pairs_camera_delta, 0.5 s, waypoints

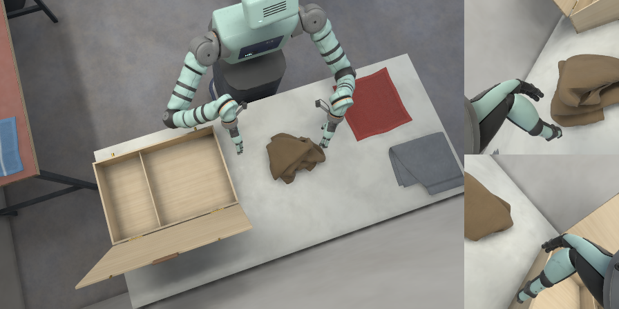R 19 -57 1292, -1 20 98, 32 93 -19, 81, tips 13 -10 103, 18 89 104, 3 90 105. L 393 -79 1335, -1 20 98, 13 -97 19, 65, tips 13 -1 104, 18 -78 105, 4 -79 105. Base. Camera 2243, 1 -20 -98

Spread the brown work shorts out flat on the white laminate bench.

R: position x=+0 y=+0 z=+0 | L: position x=-8 y=+79 z=+20 rotation rx=-0.7 ry=+4.1 rz=+20.9 grip=-18 thumb thumb_x=-1 thumb_y=-11 thumb_z=+0 index index_x=+0 index_y=+9 index_z=+0 middle middle_x=+0 middle_y=+8 middle_z=+0 | base forward=+0 left=+0 turn_left=+0.0
